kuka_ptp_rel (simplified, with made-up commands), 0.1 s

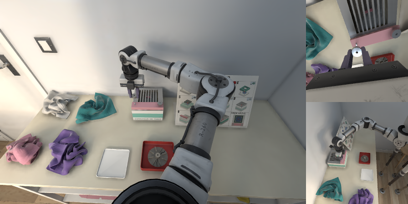R joints 33 97 -91 92 -83 89 -119, 776 122 190, 0 0 -100, -4 -100 0, 27. Torso joints 670. Base. Head 2 46. Camera 251 3 683, 70 3 -72, 4 -100 0

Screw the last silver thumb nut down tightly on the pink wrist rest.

PTP_REL {A1 -0.01, A2 -0.13, A3 -0.14, A4 0.05, A5 -0.14, A6 -0.14, A7 0.04}
GRIP(17.4)
